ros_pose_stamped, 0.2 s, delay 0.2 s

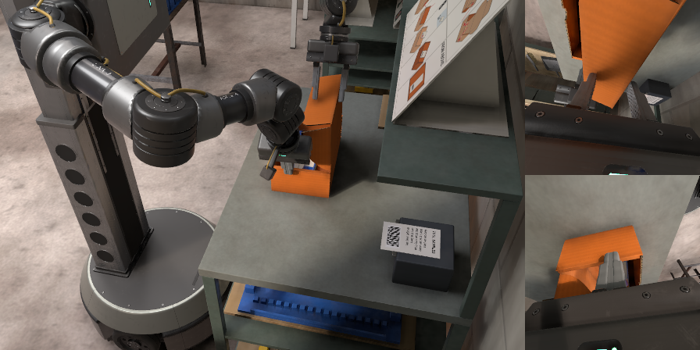R 531 -162 907, -1 36 -93, -100 -3 0, 0. L 598 -39 1036, 1 -47 -88, 100 3 0, 48. Base. Camera 734 -1055 1725, -21 71 -67, 97 25 -4
right_pose: {position: {x: 0.5310, y: -0.1621, z: 0.9070}, orientation: {x: -0.707, y: 0.683, z: 0.130, w: 0.128}}
right_gripper: {position: 0.0000}
left_pose: {position: {x: 0.5984, y: -0.0388, z: 1.0362}, orientation: {x: 0.676, y: 0.697, z: -0.169, w: 0.171}}
left_gripper: {position: 0.0484}
base: {forward: 0.0000, left: 0.0000, turn_left: 0.000}

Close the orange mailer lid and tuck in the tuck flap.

right_pose: {position: {x: 0.5312, y: -0.1624, z: 0.9019}, orientation: {x: -0.707, y: 0.684, z: 0.130, w: 0.125}}
left_pose: {position: {x: 0.5853, y: -0.0390, z: 1.0277}, orientation: {x: 0.685, y: 0.687, z: -0.143, w: 0.194}}
left_gripper: {position: 0.0455}
base: {forward: 0.0001, left: 0.0000, turn_left: 0.000}
